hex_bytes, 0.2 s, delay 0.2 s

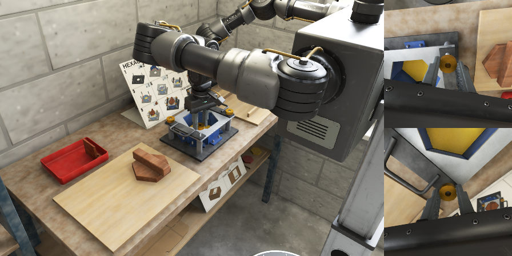R 51 664 1204, 0 100 1, -96 0 -28, 31. L 39 638 955, 0 100 0, -84 0 -55, 31. Camera 786, 1 57 82, 100 -1 0

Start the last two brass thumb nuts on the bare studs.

800800800800800800FFB7FD802857800800800FFC
